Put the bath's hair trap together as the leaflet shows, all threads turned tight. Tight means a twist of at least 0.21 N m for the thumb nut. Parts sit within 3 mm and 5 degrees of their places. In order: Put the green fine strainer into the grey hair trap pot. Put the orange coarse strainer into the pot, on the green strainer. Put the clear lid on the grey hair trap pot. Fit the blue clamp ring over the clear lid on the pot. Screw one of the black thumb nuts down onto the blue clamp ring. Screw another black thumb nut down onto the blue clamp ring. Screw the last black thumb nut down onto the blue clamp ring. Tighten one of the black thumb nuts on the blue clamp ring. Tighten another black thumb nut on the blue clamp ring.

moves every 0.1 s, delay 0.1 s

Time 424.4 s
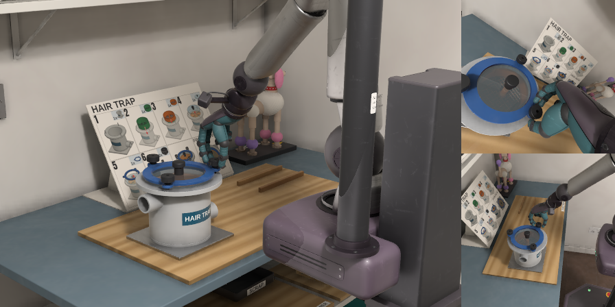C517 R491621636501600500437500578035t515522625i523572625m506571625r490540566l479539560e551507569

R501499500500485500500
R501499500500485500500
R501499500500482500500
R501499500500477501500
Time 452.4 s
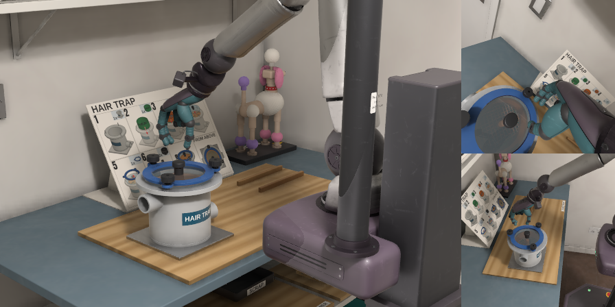C517 R468611641501600500414501551040t514519624i524574625m506574625r490540566l479539560e545509580

R483498504500450501500
R481498504500444501500
R479498504500439501500
R479499505500436501500
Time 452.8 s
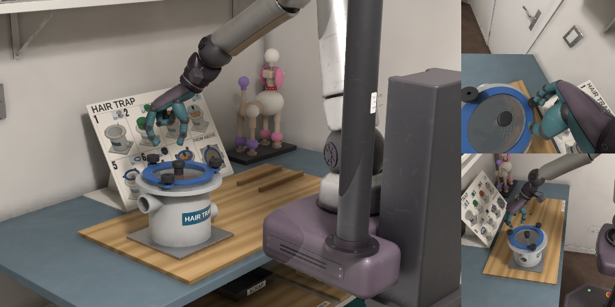C517 R461610642501600501400501496040t514519624i524574625m506574625r490540566l479539560e546514597

R480501505500435501500
R483504504499435501500
R488509503499439500500
R493515502499445500500
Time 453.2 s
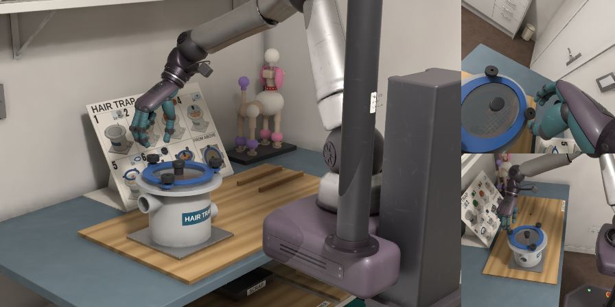C517 R455611644500600501427500431040t514519624i524574625m506574625r490540566l479539560e538527617

R498519501500457500500
R500522500500471500500
R501520499500483500500
R501516499
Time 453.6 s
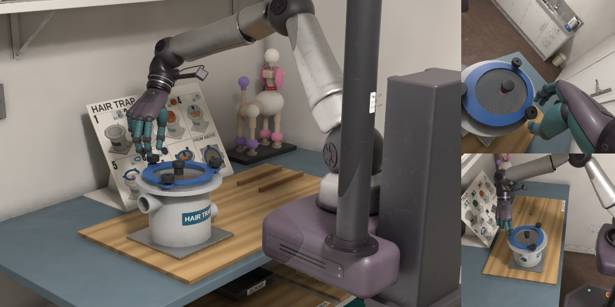C517 R454618645500600500459500409040t514519624i524574625m506574625r490540566l479539560e531537625

R501510499
hold
hold
hold
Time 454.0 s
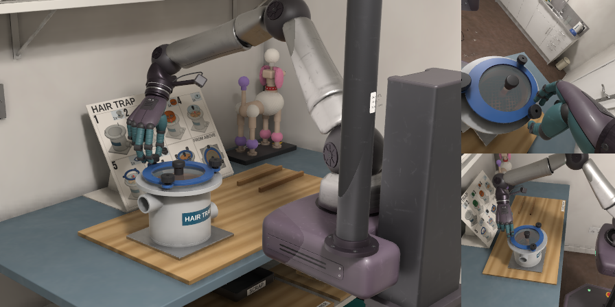C517 R454620644500600500462500407040t514519624i524574625m506574625r490540566l479539560e530538626

hold
hold
R501500499
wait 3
Rt501507500i500494500m500494500
Rt501502500i500499500m500500501
Rt501506500i500498500m500498500r500500499l500500499
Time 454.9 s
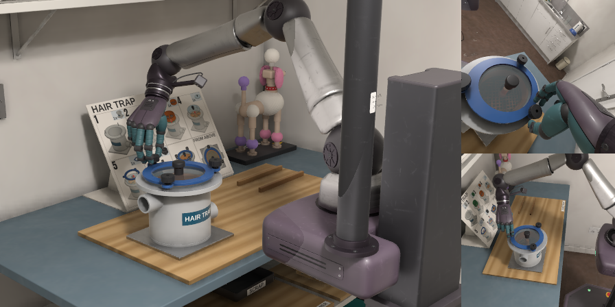C517 R454621644500600500462500408033t515523624i524571625m506571625r490540566l479539560e530538626

Rt500503500i500496500m500496500r499500500l500499500
hold
Rt500503500i500496500m500496500r500500501l500500501
Ri500496500m500496500
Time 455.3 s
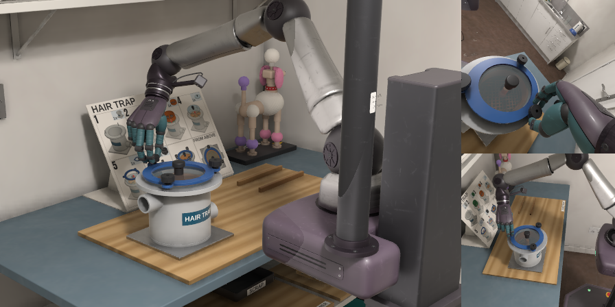C517 R454621644500600500462500408027t515526624i524567625m506567625r490540566l479539560e530538626

Rt500500501
R500499499t500503499i500499499m500499499r500500499l500500499
Rt500509498i500498499m500498499r500500497l501500497
R500499500500502500500t501512497i499497499m500496498
R500499499500509500500i499496499r500500497l501500497
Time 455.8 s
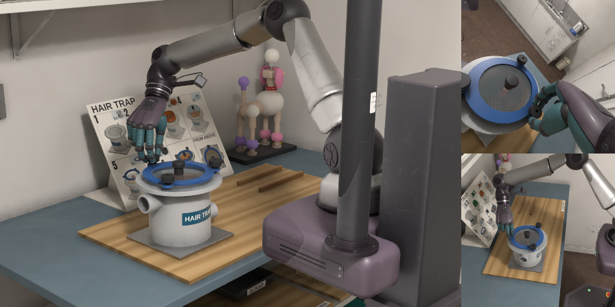C517 R454621644500600500462500408023t516527624i524565625m506566625r490540564l479539558e530538626

R500499498500519500500t500512497i499494499m500494498r500500497l501500497
R499499498500535500500t500513497r500500497
R499499499500549500500r500500497l500500498
R499499499500559500500t502514497r500500497l500500498
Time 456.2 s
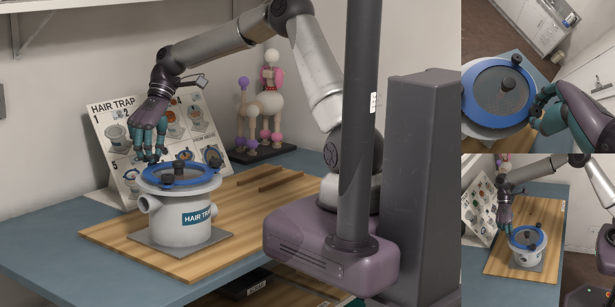C517 R454621644500600500442500419022t514527624i524564625m506565624r490540561l480539555e535533622

R500499500500564501500t503514496l500500498
R500500500500565501500
R500500500500565501500t504515496r500501498l500501499
R500500500500564500500
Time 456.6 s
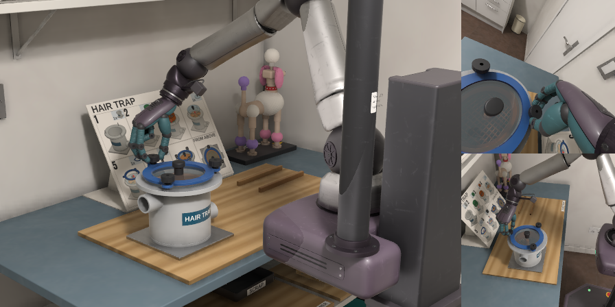C517 R454621644501600500404501473022t514527624i524563625m506565624r491539558l479539553e540521610

R501500500501562500500
R501500501501556500500t505515496r499501499l500501499
R501499501501549501500
R501499501501543501500e467493447
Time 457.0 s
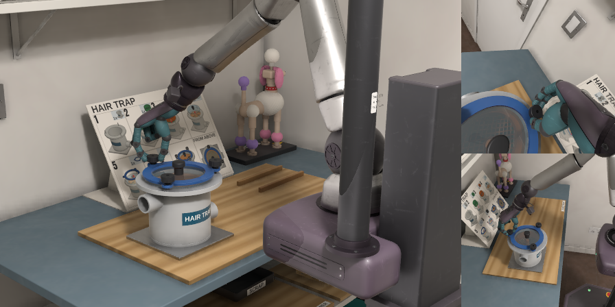C517 R454621644501600499407502537022t513527624i524563625m506565624r490541557l478541552e533514592

R501499501501534501500t507515496r500502499l500501499
hold
hold
R501499501
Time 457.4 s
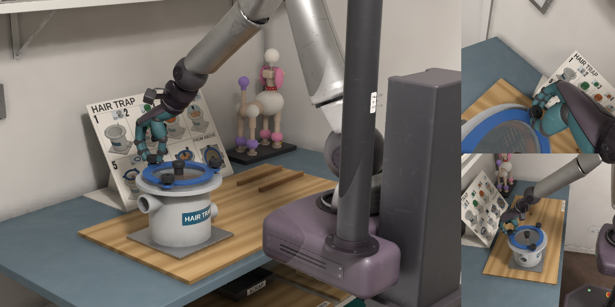C517 R453621644500600499425500566022t513527624i524563625m506565625r490543556l478542551e526514581

hold
hold
R501500501500510500500t508518495i499495499m499492498
R501500501500519500500t509529489i498489496m499487495r500500501l501500501e478505471
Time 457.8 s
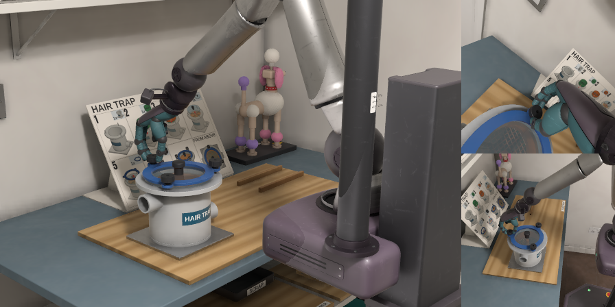C517 R454621644500600500426500567022t513527624i524563625m506565625r490543556l478542551e526514580

R501500500500530500500t510534486i498486495m499485494e467510457
R501500500501536500500t510535485i497485495m500484494
R501499501501541500500i497485495r500501499
R501499501501542499500l500500499
